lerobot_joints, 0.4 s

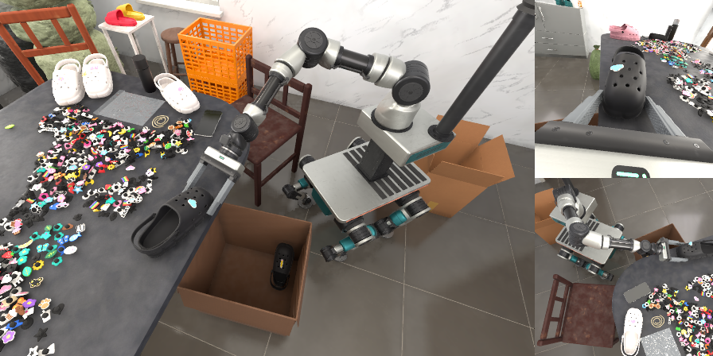R joints 43 76 61 81 28 1 82, 808 45 769, 78 47 -42, 52 -86 0, 95. Torso joints 18. Camera 810 504 1438, -28 -54 -79, -90 43 2
{"j1.pos": 42.6, "j2.pos": 75.7, "j3.pos": 61.2, "j4.pos": 81.2, "j5.pos": 28.0, "j6.pos": 0.7, "j7.pos": 82.1, "grip.pos": 75, "t1.pos": 17.8}

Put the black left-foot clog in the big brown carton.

{"j1.pos": 42.3, "j2.pos": 72.0, "j3.pos": 60.1, "j4.pos": 81.8, "j5.pos": 29.8, "j6.pos": 1.8, "j7.pos": 83.9, "grip.pos": 67, "t1.pos": 17.9}
